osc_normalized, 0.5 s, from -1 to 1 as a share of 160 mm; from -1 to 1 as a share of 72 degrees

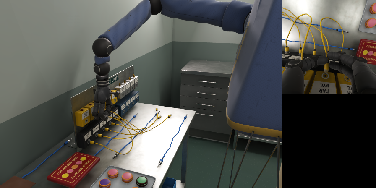R 754 15 162, 4 0 -100, -7 100 -1, 0, tips 0 -14 158, 15 5 159, -15 11 160. Base. Camera 150 938 689, 37 -86 -35, -92 -39 -2

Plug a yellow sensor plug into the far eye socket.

[0.084, -0.014, -0.006, 0.010, -0.033, 0.037, 1.00, 0.000, 0.000, 0.000, 0.000, 0.000, 0.000, 0.000, 0.000, 0.000, 0.000, 0.000, 0.000]
